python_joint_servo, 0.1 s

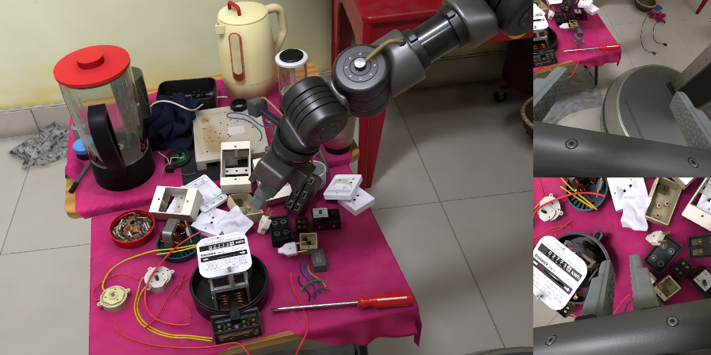R joints -16 28 -12 93 -3 -53 -116, 373 -419 143, 40 -21 -89, -59 -81 -8, 18. L joints 59 28 -103 84 -37 32 -154, 368 45 311, -45 -74 -49, -87 50 5, 110. Torso joints 655. Camera 371 296 808, -1 -75 -66, -99 8 -9
right.servo_j([-0.271, 0.481, -0.204, 1.626, -0.056, -0.919, -2.029])
right.gripper.move(0.018)
left.servo_j([1.030, 0.491, -1.795, 1.475, -0.647, 0.567, -2.680])
left.gripper.move(0.110)
torso.move(0.655)

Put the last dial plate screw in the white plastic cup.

right.servo_j([-0.208, 0.490, -0.430, 1.613, 0.168, -0.816, -2.269])
left.servo_j([1.030, 0.491, -1.796, 1.473, -0.646, 0.567, -2.681])
